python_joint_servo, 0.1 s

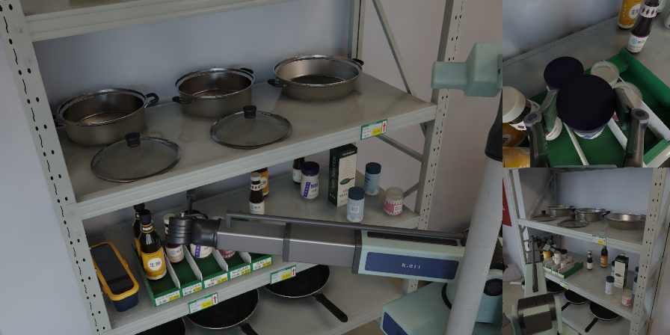R joints -55 93 156 155 -58 -88 85, 656 533 161, 73 -43 -53, -51 -86 0, 67. Torso joints 628. Base. Camera -533 889 1075, 78 -36 -51, -44 -89 -5
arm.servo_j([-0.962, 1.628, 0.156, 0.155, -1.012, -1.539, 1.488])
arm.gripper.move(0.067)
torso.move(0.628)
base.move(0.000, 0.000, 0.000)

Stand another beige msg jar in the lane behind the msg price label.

arm.servo_j([-0.960, 1.601, 0.156, 0.155, -1.011, -1.522, 1.509])
arm.gripper.move(0.058)
